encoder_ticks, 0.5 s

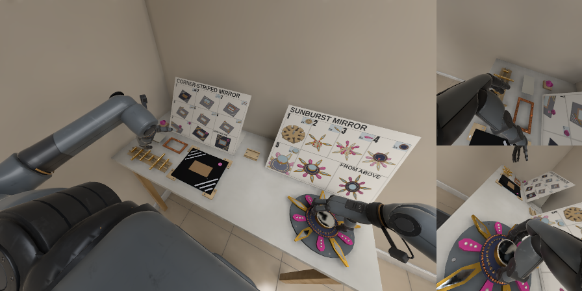R joints 34 78 -54 121 95 -45 -41, 462 -190 46, 1 -1 -100, 19 98 -1, 64, tips 17 6 123, 27 86 124, 6 87 125, -13 40 66. L joints -42 63 40 127 -135 88 -28, 374 510 165, 70 7 -71, 53 -72 45, 96, tips 17 13 122, 29 -106 123, 6 -107 125, -18 -107 121. Torso joints 640. Base. Camera 116 43 613, 57 36 -74, 54 -84 0
2431,2933,1435,3423,3128,1536,1585,64,17,6,123,27,86,124,6,87,125,-13,40,66,1575,2764,2507,3498,510,3045,1734,96,17,13,122,29,-106,123,6,-107,125,-18,-107,121,640,0,0,2048

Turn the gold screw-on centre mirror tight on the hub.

2578,2726,1416,3188,3287,1063,968,65,17,6,123,28,86,124,6,87,125,-13,40,67,1575,2764,2507,3498,510,3045,1734,96,17,13,122,29,-106,124,6,-107,125,-18,-107,121,640,0,0,2048
